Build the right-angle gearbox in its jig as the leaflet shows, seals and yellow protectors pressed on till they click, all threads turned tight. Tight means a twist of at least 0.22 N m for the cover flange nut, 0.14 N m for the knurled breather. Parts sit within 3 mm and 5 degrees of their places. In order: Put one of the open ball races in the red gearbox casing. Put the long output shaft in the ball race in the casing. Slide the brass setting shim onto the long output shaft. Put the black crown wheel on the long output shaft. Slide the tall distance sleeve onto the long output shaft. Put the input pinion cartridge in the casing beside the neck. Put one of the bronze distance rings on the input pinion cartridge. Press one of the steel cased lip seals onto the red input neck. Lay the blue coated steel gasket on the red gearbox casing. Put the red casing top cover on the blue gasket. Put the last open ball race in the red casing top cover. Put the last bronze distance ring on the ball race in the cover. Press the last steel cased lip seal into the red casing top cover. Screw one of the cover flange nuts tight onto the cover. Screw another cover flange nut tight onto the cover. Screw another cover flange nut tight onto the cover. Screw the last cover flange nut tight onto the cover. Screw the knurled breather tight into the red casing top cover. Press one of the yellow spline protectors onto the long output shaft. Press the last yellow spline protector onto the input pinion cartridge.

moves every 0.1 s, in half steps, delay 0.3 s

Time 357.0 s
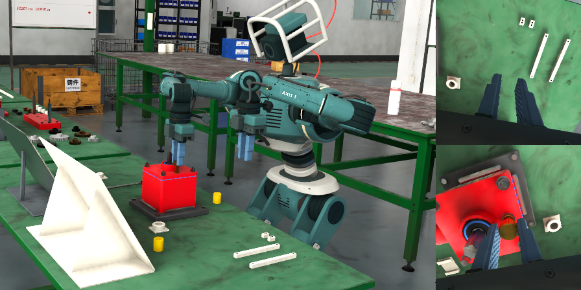C513 R477623699499600500539501408024e466573773 L525606652500600500555500417020e598570645

R499500502498622499500
R499500502498620499500
R499500504498620500500
R499500504498620500500
R499500504500620500500
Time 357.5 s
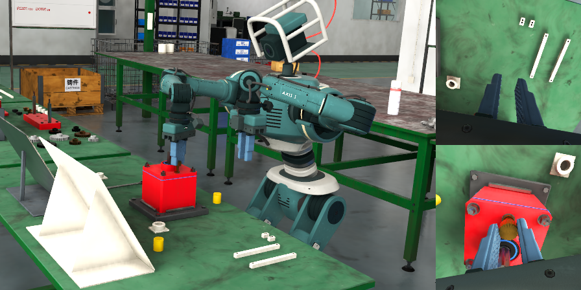C513 R477623699500600500436500423024e466571773 L525606652500600500555500417020e598570645

R499500504500620498500
R499500504500620498500
R501500506500620498500e503482503
R501500506500620498500
R501500504500620498500
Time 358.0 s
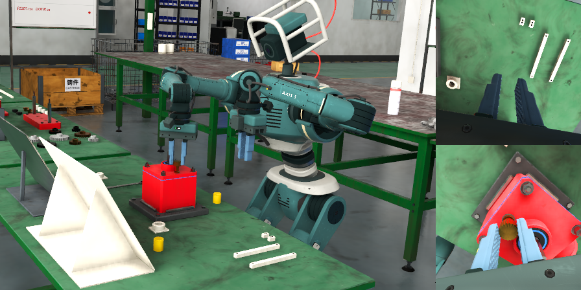C513 R477623698499600499405500531024e467568774 L525606652500600500555500417020e598570645

R501500504500620498500
R503500503500620498500
R503500503499620496500
R503500503497620497500
R502500501498622499500
